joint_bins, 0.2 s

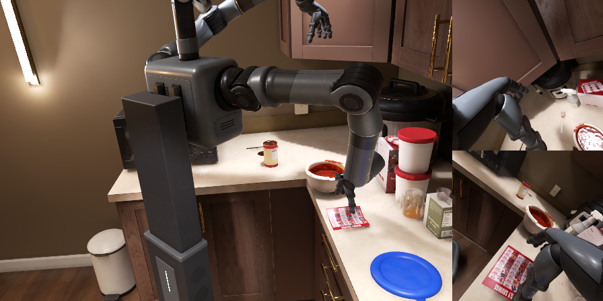R joints 26 98 -88 113 19 13 41, 370 -357 995, -2 7 -100, 70 71 4, 96, tips 11 -10 122, 29 106 123, 6 112 124, -18 110 120. L joints 116 28 -67 60 -102 91 -124, 580 -116 1515, 0 0 -100, -100 0 0, 96, tips 17 13 122, 29 -106 123, 6 -107 125, -18 -107 121. Torso joints 900. Camera -639 -883 1675, 62 68 -38, 71 -70 -10

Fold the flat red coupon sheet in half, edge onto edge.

128 128 128 128 128 128 128 255 128 128 128 128 128 128 128 127 128 128 128 128 128 128 128 128 128 128 128 255 128 128 128 128 128 128 128 128 128 128 128 128 128
